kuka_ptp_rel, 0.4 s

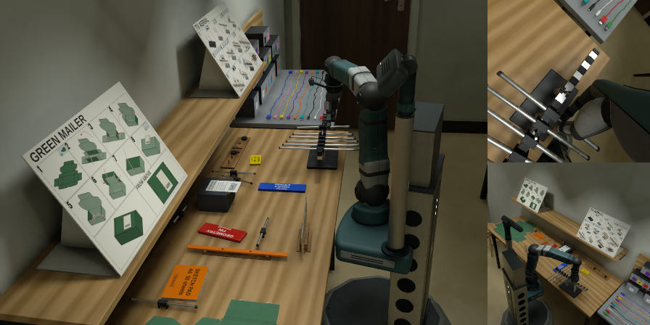R joints 53 -1 97 87 28, 295 -267 154, -11 62 -78, 12 -77 -63, 0, tips 16 38 125, 17 56 126, 7 45 63. Torso joints 319. Base. Camera -281 1673 1025, 40 -80 -45, -91 -42 -7

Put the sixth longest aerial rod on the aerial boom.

PTP_REL {A1 0.01, A2 3.71, A3 -2.13, A4 2.97, A5 -1.09}
